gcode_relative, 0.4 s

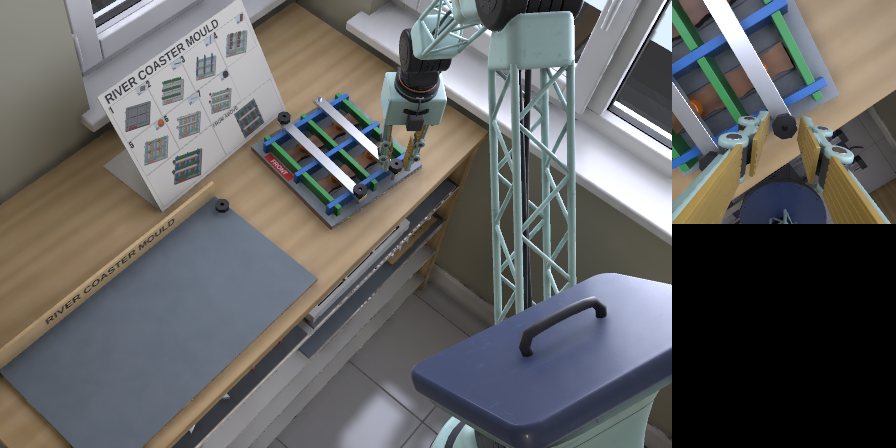R 595 -458 894, 1 0 -100, -71 -71 0, 38. Camera 72 567 2289, 30 -47 -83, -76 -65 9

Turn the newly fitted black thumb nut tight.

G91 G1 X-0.8 Y-0.3 Z0.0 A0.0 B0.4 C35.6 S37.4
